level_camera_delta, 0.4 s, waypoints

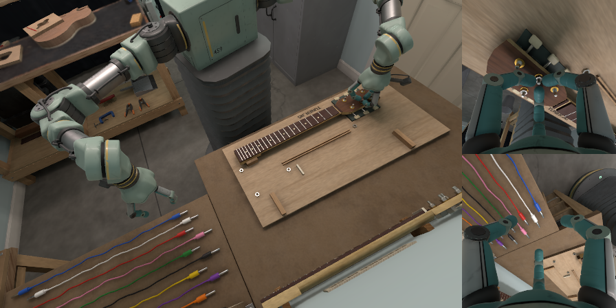R -315 575 221, 0 100 0, 58 0 82, 80, tips 0 -48 147, 42 24 147, -42 24 147. L 397 681 611, -2 100 4, 12 4 -99, 12, tips 0 14 133, 12 -7 132, -13 -7 133. Base. Camera 739, -14 84 52, 99 16 0

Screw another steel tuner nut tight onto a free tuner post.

R500500500500500500499t500500500i500500500m500500500 L500500500503376497500t500500500i500500500m500500500 B500500500
